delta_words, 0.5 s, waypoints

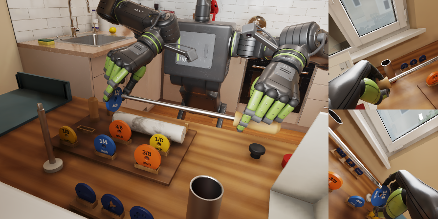R -106 209 486, -46 87 -15, -35 -34 -88, 36, tips 15 12 124, 16 82 125, 6 45 63, -10 43 56, -22 42 51. L 161 211 377, -39 91 -11, 36 26 90, 4, tips 16 -33 124, 16 -58 125, 7 -45 63, -10 -43 56, -22 -41 51. Camera 378, 2 44 90, 100 -4 0

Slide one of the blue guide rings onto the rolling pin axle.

R right 11 up 14 near 8 close 16t500516498i501485498m500500500r500499500l501499501 L up 1 tipaway 0 close 4t501487496i502512496m500501500r500500500l501501501
